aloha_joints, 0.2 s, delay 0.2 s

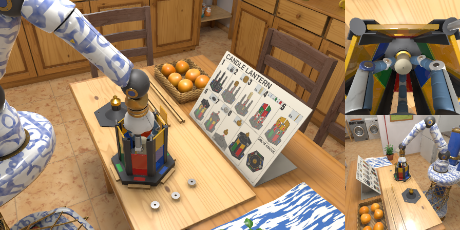R joints 64 27 12 113 10 41 24, 347 -310 118, 17 12 -98, 10 -99 -11, 37, tips 0 -25 146, 24 13 146, -23 14 146. Torso joints 498. Base. Camera -147 -806 763, 63 48 -61, 62 -78 3
[1.125, 0.464, 0.215, 1.975, 0.174, 0.717, 0.418, 0.26, 0.000, -0.025, 0.146, 0.024, 0.013, 0.146, -0.023, 0.014, 0.146, 0.498, 0.000, 0.000, 0.000]

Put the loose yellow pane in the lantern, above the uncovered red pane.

[1.125, 0.453, 0.215, 1.973, 0.175, 0.730, 0.419, 0.27, 0.000, -0.026, 0.146, 0.024, 0.014, 0.146, -0.024, 0.015, 0.146, 0.498, 0.000, 0.000, 0.000]
